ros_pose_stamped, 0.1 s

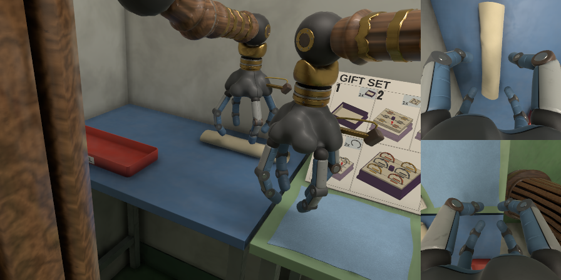R 402 -196 109, 0 0 -100, -72 70 0, 50, tips 0 -35 179, 35 0 179, 0 35 179, -34 0 179. L 714 52 71, 0 0 -100, -70 -72 0, 110, tips 0 65 179, 65 0 179, 0 -65 179, -65 0 179. Base. Camera -175 -326 466, 80 44 -41, 50 -86 6
right_pose: {position: {x: 0.4019, y: -0.1958, z: 0.1088}, orientation: {x: 0.389, y: -0.921, z: 0.001, w: 0.001}}
right_gripper: {position: 0.0500}
right_thumb: {thumb_x: 0.0000, thumb_y: -0.0350, thumb_z: 0.1790}
right_index: {index_x: 0.0347, index_y: -0.0002, index_z: 0.1792}
right_middle: {middle_x: 0.0002, middle_y: 0.0346, middle_z: 0.1787}
right_ring: {ring_x: -0.0343, ring_y: 0.0002, ring_z: 0.1788}
left_pose: {position: {x: 0.7144, y: 0.0516, z: 0.0711}, orientation: {x: -0.926, y: 0.377, z: -0.001, w: 0.000}}
left_gripper: {position: 0.1100}
left_thumb: {thumb_x: 0.0000, thumb_y: 0.0650, thumb_z: 0.1792}
left_index: {index_x: 0.0645, index_y: 0.0000, index_z: 0.1785}
left_middle: {middle_x: -0.0001, middle_y: -0.0646, middle_z: 0.1788}
left_ring: {ring_x: -0.0650, ring_y: 0.0001, ring_z: 0.1786}
base: {forward: 0.0000, left: 0.0000, turn_left: 0.000}

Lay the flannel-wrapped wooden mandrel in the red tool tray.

right_pose: {position: {x: 0.4014, y: -0.1959, z: 0.1090}, orientation: {x: 0.389, y: -0.921, z: 0.001, w: 0.001}}
right_gripper: {position: 0.0503}
right_thumb: {thumb_x: 0.0000, thumb_y: -0.0351, thumb_z: 0.1790}
right_index: {index_x: 0.0353, index_y: -0.0002, index_z: 0.1793}
right_middle: {middle_x: 0.0002, middle_y: 0.0352, middle_z: 0.1788}
right_ring: {ring_x: -0.0344, ring_y: 0.0002, ring_z: 0.1788}
left_pose: {position: {x: 0.7141, y: 0.0514, z: 0.0712}, orientation: {x: -0.926, y: 0.378, z: 0.000, w: 0.001}}
left_gripper: {position: 0.1102}
left_thumb: {thumb_x: 0.0000, thumb_y: 0.0643, thumb_z: 0.1792}
left_index: {index_x: 0.0649, index_y: 0.0000, index_z: 0.1786}
left_middle: {middle_x: -0.0001, middle_y: -0.0649, middle_z: 0.1789}
left_ring: {ring_x: -0.0649, ring_y: 0.0000, ring_z: 0.1786}
